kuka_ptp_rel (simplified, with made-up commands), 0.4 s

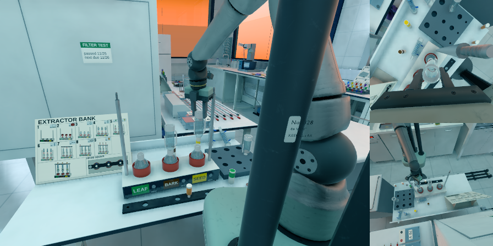R joints -30 17 -1 110 -10 49 70, 464 205 319, 12 -9 -99, -56 -83 0, 41. Torso joints 567. Base. Camera -281 272 569, 93 0 -36, 0 -100 1

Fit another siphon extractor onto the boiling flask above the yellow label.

PTP_REL {A1 -0.30, A2 1.70, A3 -0.31, A4 -0.31, A5 -0.12, A6 -1.05, A7 1.76}
GRIP(30.6)
